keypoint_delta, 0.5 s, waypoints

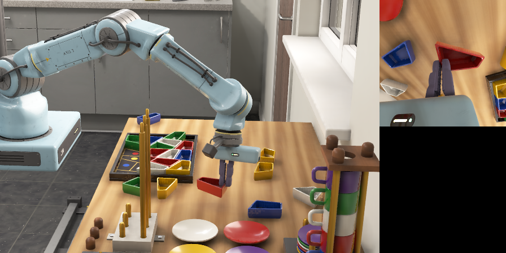R 90 612 1380, -6 98 -18, -96 0 29, 4. Base. Camera 678, 0 33 95, 100 -1 0

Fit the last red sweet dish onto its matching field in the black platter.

R447486566464501511489501530 B500500500
